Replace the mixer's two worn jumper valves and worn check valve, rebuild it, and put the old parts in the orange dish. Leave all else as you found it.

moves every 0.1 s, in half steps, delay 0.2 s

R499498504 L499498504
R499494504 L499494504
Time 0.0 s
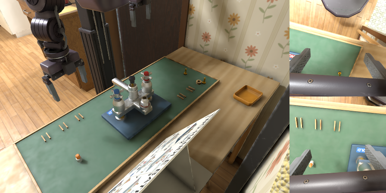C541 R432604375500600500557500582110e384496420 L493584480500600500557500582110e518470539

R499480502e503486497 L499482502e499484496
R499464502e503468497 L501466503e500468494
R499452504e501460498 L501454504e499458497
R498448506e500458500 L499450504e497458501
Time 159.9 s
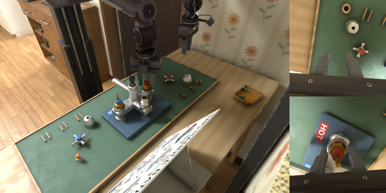C541 R498621402500600500597500475042e439509382 L545610449500600500442500419032e542507515

R496498501500468500500
hold
hold
hold
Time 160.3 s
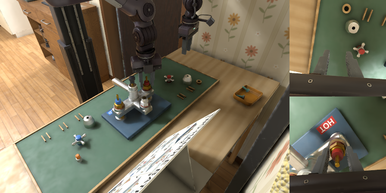C541 R498621402500600500597500522030e440505384 L545610449500600500442500419032e542507515

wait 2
R497498501500546500500
R497498501500594500500
R497498501500608500500
R497498501501608498500
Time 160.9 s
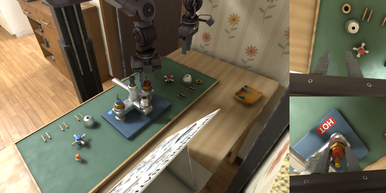C541 R498621402500600500600500508030e440507384 L545610449500600500442500419032e542507515

R497498501501608498500
R496498501500608500500
R496498501500606500500
R496498501501606498500
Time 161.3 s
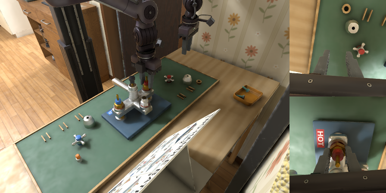C541 R498621402500600500579500439030e437515380 L545610449500600500442500419032e542507515

R496498501500608500500
R496498501500608500500
R496498501500608500500
R497498501500608500500
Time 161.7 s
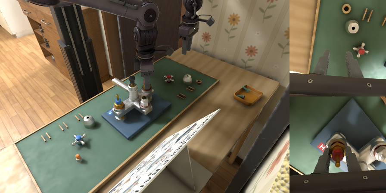C541 R498621402500600500498500400030e434522379 L545610449500600500442500419032e541507515

R497498501500608500500
R497498501500608500500e500512506
R497498501500608500500e503494503
R497496501500608500500
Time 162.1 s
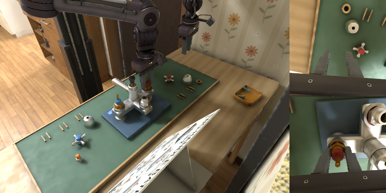C541 R498621401500600500424500434030e432529379 L545610449500600500442500419032e542507515

R497496501500608500500e505500504
R497496501500608500500e507496505
R497496501500608500500e505496504
R497496501500608500500e505496504
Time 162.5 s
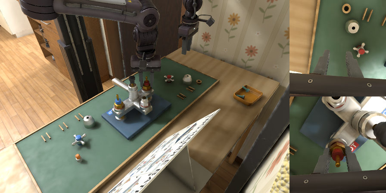C541 R498621401500600500401500512030e432529379 L545610449500600500442500419032e542507515

R497496501500608500500
R497496501500608500500e504502506
R497496501500608500500e507496505
R497496501500608500500e507498505
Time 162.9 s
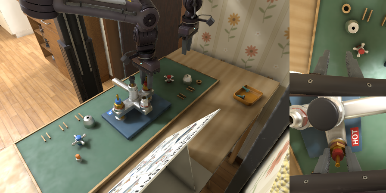C541 R498621401500600500442500582030e431530379 L545610449500600500442500419032e542507515

R497496501500608500500e507494505
R497496501500604500512
R497496501500586500500
R497496501500564500500e502510505
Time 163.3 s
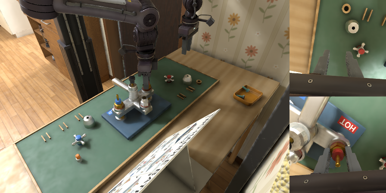C541 R498622402500600500522500598030e432529379 L545610449500600500442500419032e542507515

R497496501500534500500
R497496501500510500500
hold
hold
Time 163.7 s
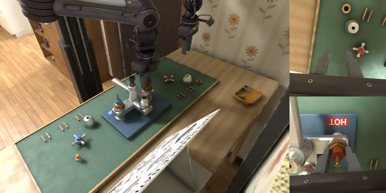C541 R498621402500600500565500576037e431531379 L545610449500600500442500419032e542507515

hold
hold
hold
R496500501500484500500
R496500501500464500500
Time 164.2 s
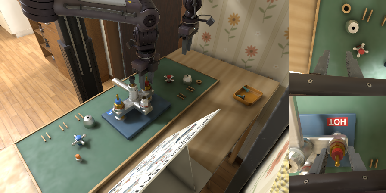C541 R498621402500600500566500576042e431531379 L545610449500600500442500419032e542507515

R497498501500436500500
R498498499500410500500
R498498499500400500500
R496498501500398500500e512466502
